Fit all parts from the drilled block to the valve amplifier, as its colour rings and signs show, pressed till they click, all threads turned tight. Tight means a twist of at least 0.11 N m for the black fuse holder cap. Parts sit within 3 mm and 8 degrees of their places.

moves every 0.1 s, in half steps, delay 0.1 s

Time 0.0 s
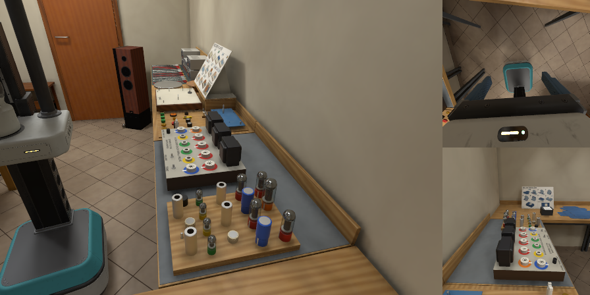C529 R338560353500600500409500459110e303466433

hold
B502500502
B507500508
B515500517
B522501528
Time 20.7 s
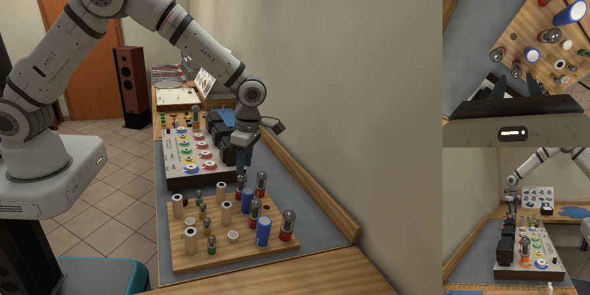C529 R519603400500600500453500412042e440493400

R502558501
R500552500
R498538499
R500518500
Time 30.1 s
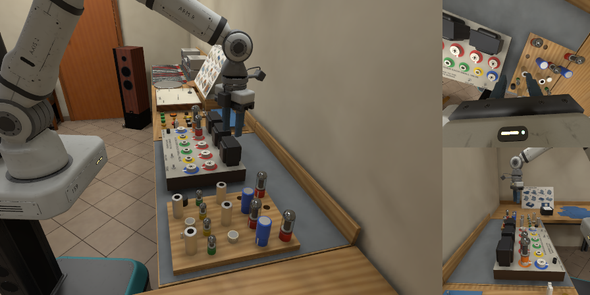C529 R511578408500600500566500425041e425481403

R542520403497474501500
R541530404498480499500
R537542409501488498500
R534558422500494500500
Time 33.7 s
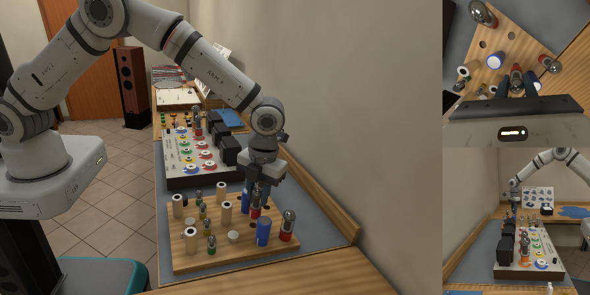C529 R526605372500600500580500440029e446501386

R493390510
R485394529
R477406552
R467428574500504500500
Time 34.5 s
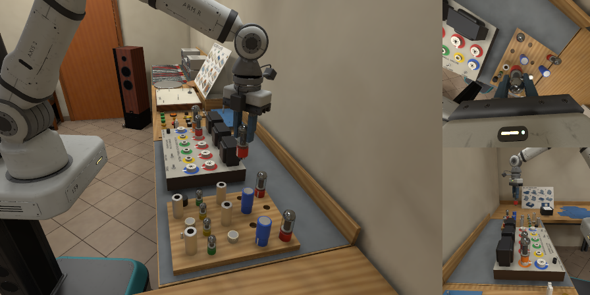C529 R515573395501600500575499434029e428483398

R452498603502514501500
R454500604502512501500
R454500604500512500500
R453500601500514500500
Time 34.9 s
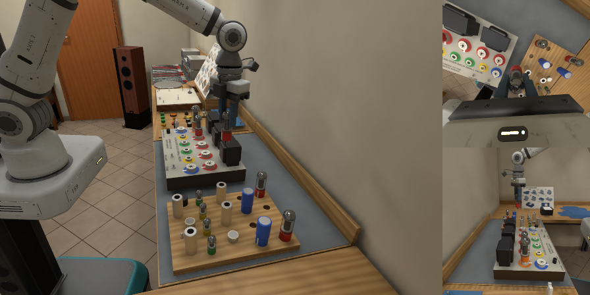C529 R505572417501600500569499427029e420477406

R452502603502514501500
R454504604502514501500
R455510602500514500500
R454518599500512500500
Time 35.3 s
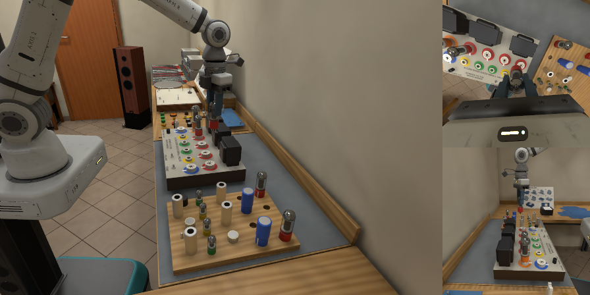C529 R495573440500600500560499420029e414475414

R455528598502510501500
R459544588502506501500
R465556576
R478562550
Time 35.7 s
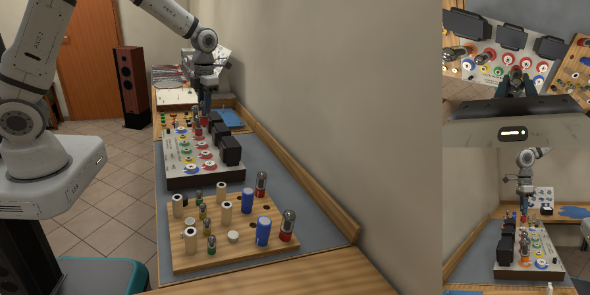C529 R486581459500600499555499417029e412476422

R489558527
R496544509
R499526502
R500510500
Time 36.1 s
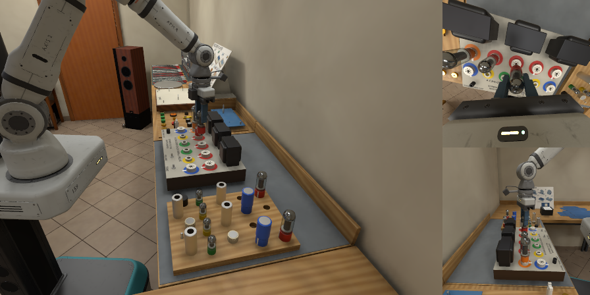C529 R483592465500600500555500417029e416479427

hold
hold
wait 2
R502508501
R502518501500502500500
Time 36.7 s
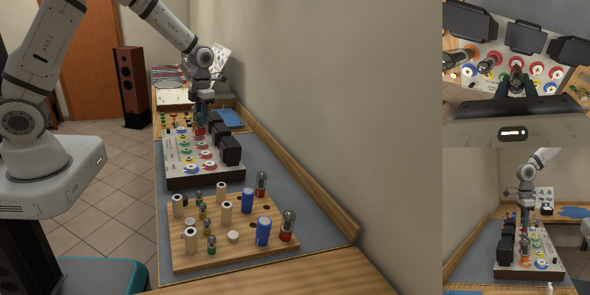C529 R483593465500600500555500417029e416480427

R502528501
R500534500
R500530500
R500520500
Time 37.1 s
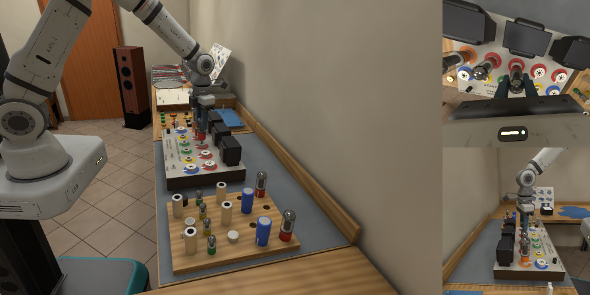C529 R484599465500600500555500416029e419482429

R500514500
R500516500
R500518500
R498520499
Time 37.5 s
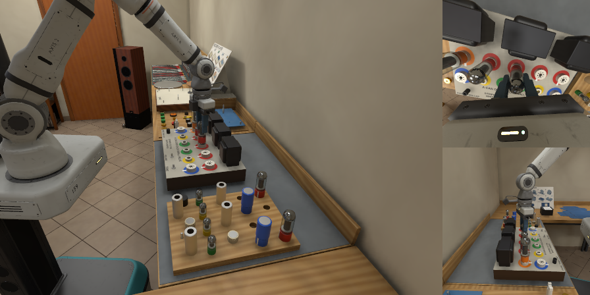C529 R484602465500600500555500416029e421483430

R498524499
R500528500
R500522500
hold
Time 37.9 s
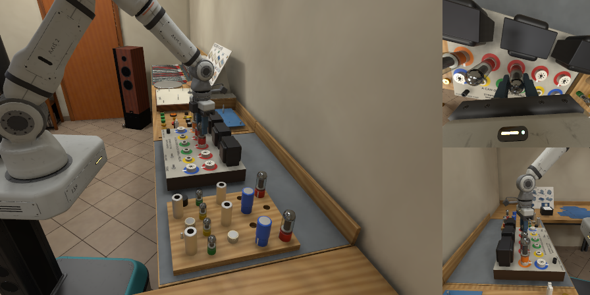C529 R484603465500600500555500416029e422483430

hold
R500510500
R500498500
R500496500
hold
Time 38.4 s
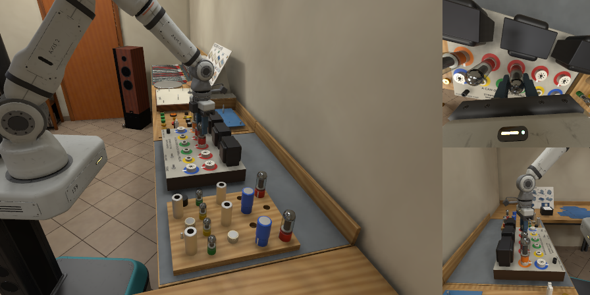C529 R484603465500600500555500416029e421483430

hold
R500496500500500500512
hold
hold
hold
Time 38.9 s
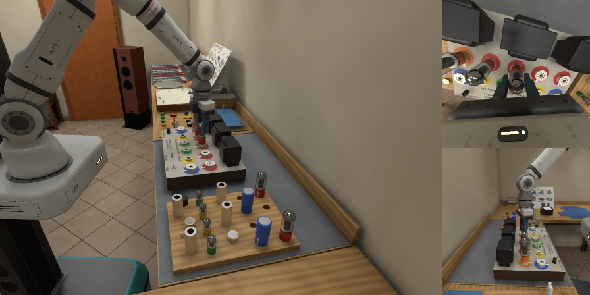C529 R484602465500600500555500416037e421483430

hold
hold
R498478499
R498452499
R498426499
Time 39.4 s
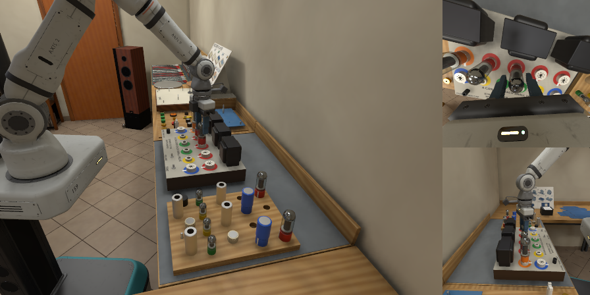C529 R484601465500600500555500416041e420483429

R502414494
R515416474
R530428448
R545452427500506500500
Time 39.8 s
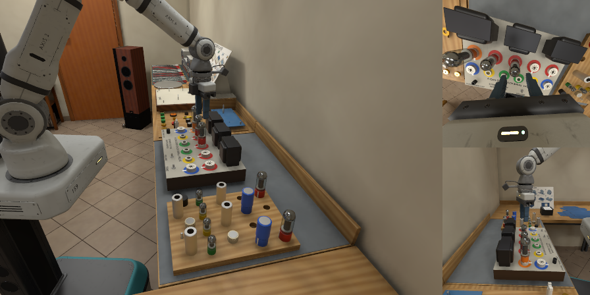C529 R485584463500600500555500416041e414477425

R551476414500514500500
R556492407500518500500
R555498405498518499500
R555500405498518499500
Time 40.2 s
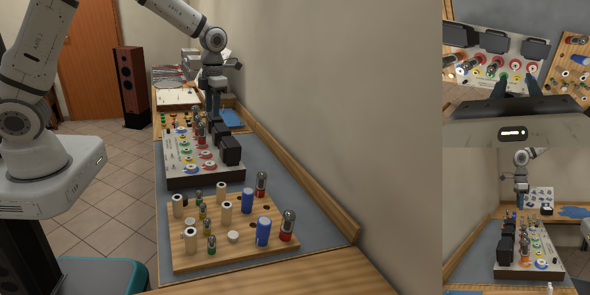C529 R495577445500600501548501412041e416477417

R556500407500518500500
R556500407500520500500
R556500407498520499500
R554500406498518499500
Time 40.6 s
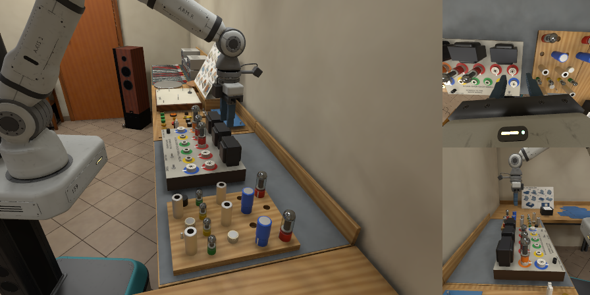C529 R507577425500600501535501406041e423480410

R554500406500518500500
R557500406500520500500
R557500406498520499500
R556504407498518499500
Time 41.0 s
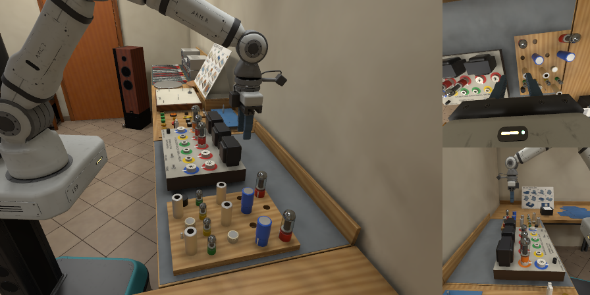C529 R519577405500600501522501402041e432486402

R554508406500518500500
R556514407500518500500
R556520407498518499500
R554532411498514499500
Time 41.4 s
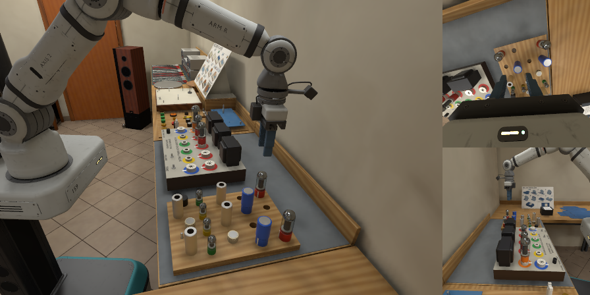C529 R531579385500600501508501400041e442495394

R550542416500510500500
R544558428
R534568443
R520566463498500499500
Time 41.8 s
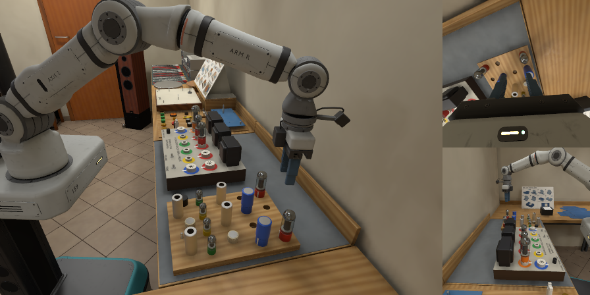C529 R542588367500600501500501400041e452510385

R511556481
R506538492
R501524498
hold
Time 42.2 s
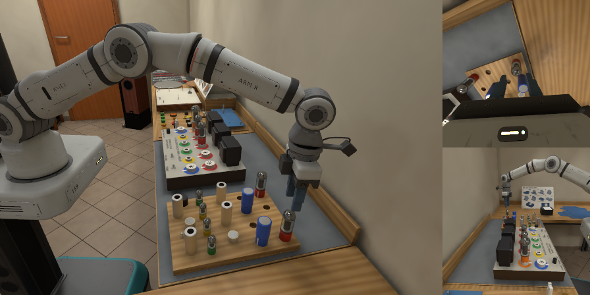C529 R545600362500600500500500400041e457519381

R500502500
hold
hold
hold
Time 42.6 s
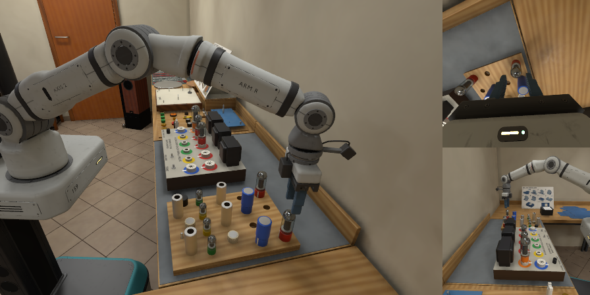C529 R545601362500600500500500400041e457519381

R497518501
R496538502
R497554501
R500558500
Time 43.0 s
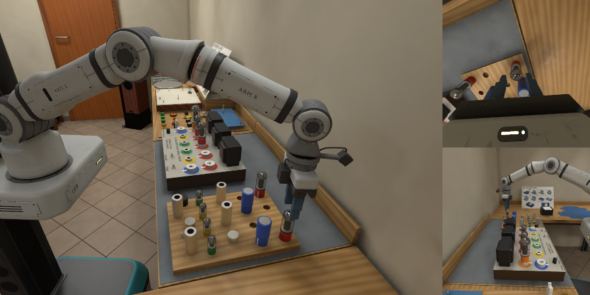C529 R545607362500600500500500400041e457520381

R500550500
R498538499
R500518500
hold
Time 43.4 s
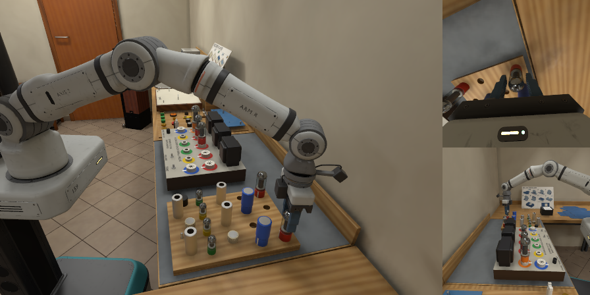C529 R545616362500600500500500400041e459525381

R499500502
R497500501500500500460
hold
hold
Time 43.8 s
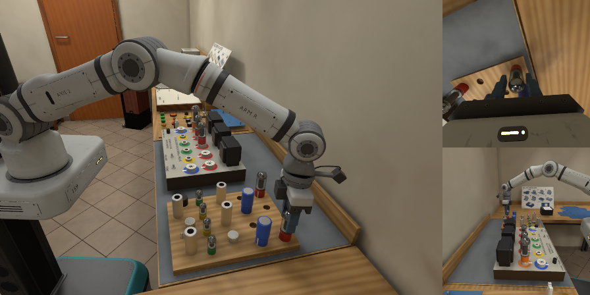C529 R545617362500600500500500400036e459525381

hold
hold
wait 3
R500476500
R500450500
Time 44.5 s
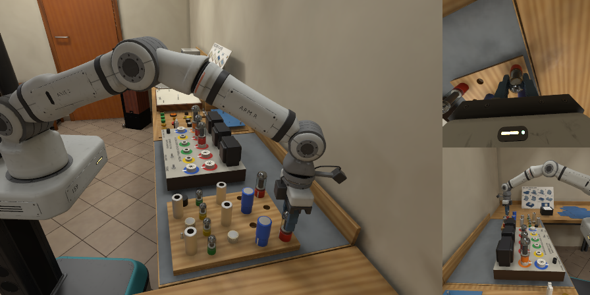C529 R545617362500600500500500400029e459525381

R499422502
R495408504
R490398515
R481398528
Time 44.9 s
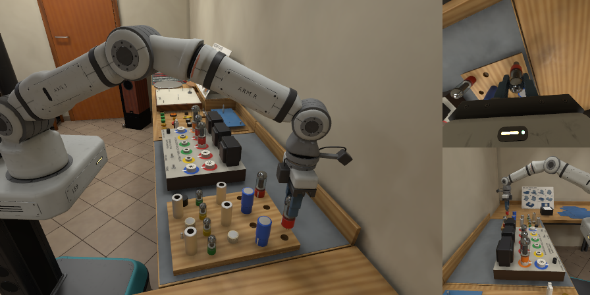C529 R545602362500600500500500400029e456518382

R468408546500498500500
R457420563
R449436574500494500500
R444448583500492500500
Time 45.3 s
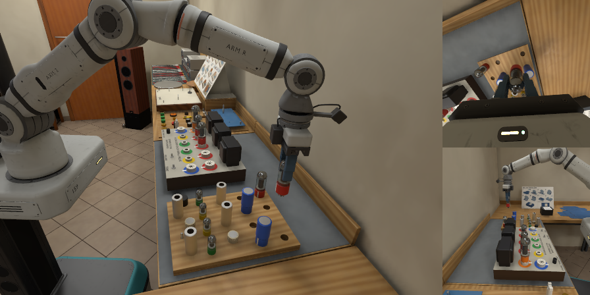C529 R539583371501600500501500400029e448504387

R441462586502492501500
R439472589502492501500
R438482591502490501500
R437486593499490502500
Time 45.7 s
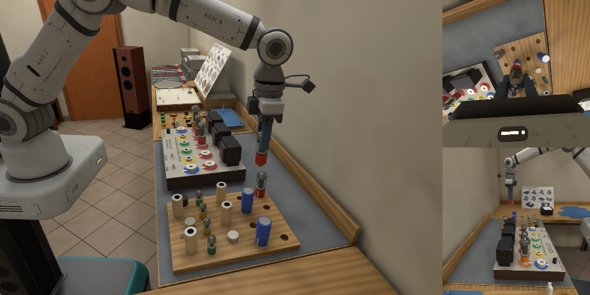C529 R526574389501600500507500400029e436489396

R440492592499490502500
R440496592502490501500
R438498591502490501500
R437498593500490500500
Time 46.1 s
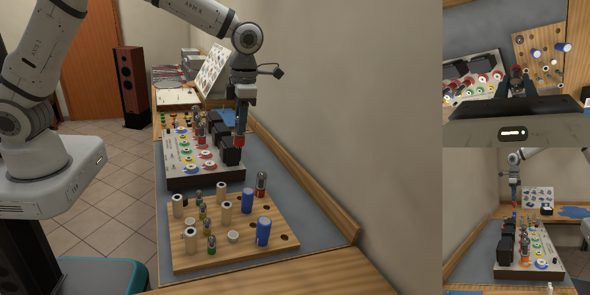C529 R513572409500600500515500401029e425481404

R439500594500490500500
R440502592502492501500
R439512589502494501500
R441524586500494500500
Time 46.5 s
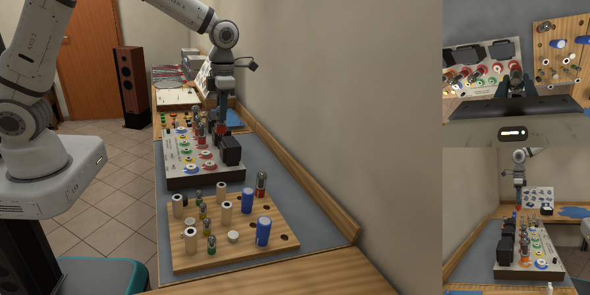C529 R500572429500600500521500402029e416476411

R450548573
R465566556
R480572533502500501500
R490562515
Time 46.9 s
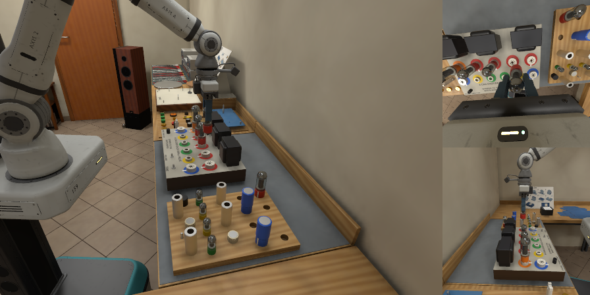C529 R489582445501600499524499403029e413475417

R495542504
R499524502
R500510500
hold
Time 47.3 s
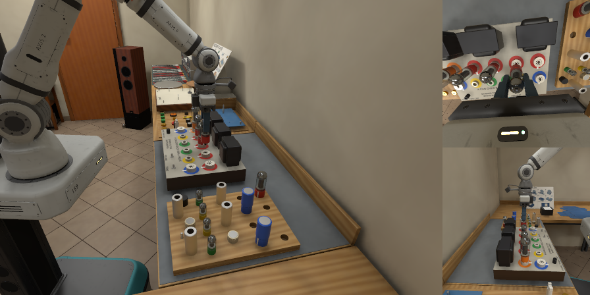C529 R488592447500600500524500403029e417478419

hold
hold
hold
R500508500500498500500
R501518498500496500500
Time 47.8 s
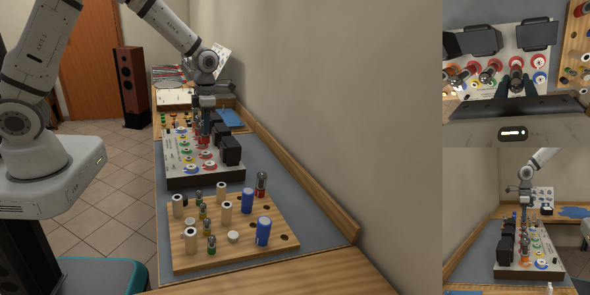C529 R488592447500600500524500403029e417478419

R501530498
R500536500
R500530500
R500520500
